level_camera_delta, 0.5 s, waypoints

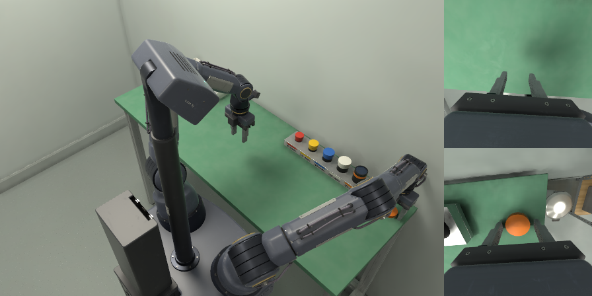R 568 1137 791, 0 100 0, 66 0 -75, 68. L 44 1010 1048, 0 100 0, 66 0 -75, 47. Base. Camera 2002, -2 72 70, 100 2 0

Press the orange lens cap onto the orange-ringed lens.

R500500500500499500461 L500500500500500500500 B500500500
